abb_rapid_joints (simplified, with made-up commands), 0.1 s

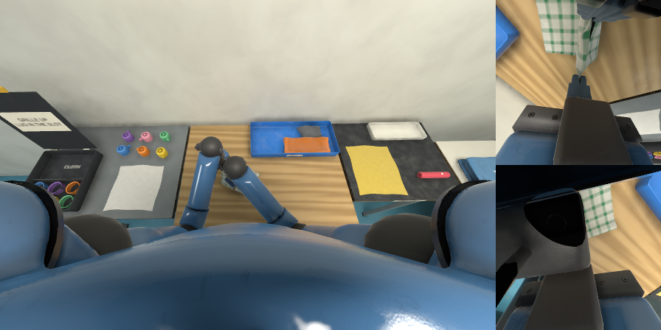R joints -46 4 114 -7 -111 -6, 375 40 919, 16 1 -99, 74 -66 12, 3. L joints -15 1 118 -2 -111 -117, 445 122 921, 14 0 -99, -74 66 -11, 2. Torso joints 721. Base. Head 0 63. Camera 103 -5 1626, 45 0 -89, 0 -100 0
T_ROB_R: MoveAbsJ [-45.6,3.9,113.9,-7.3,-110.6,-5.9], v10, fine, tool0;
T_ROB_R: g_MoveTo 2.6;
T_ROB_L: MoveAbsJ [-15.3,1.1,117.7,-2.1,-110.7,-117.0], v10, fine, tool0;
T_ROB_L: g_MoveTo 2.3;
Set_torso [721.1];
Set_base [0.0,0.0,0.0];
Set_head [-0.1,63.0];

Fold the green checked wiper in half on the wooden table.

T_ROB_R: MoveAbsJ [-45.2,4.0,113.7,-7.2,-110.5,-6.2], v60, fine, tool0;
T_ROB_R: g_MoveTo 0.2;
T_ROB_L: MoveAbsJ [-15.4,1.4,117.2,-2.1,-110.5,-116.9], v60, fine, tool0;
T_ROB_L: g_MoveTo 0.0;
Set_base [-2.6,1.5,0.0];
Set_head [-0.2,62.9];
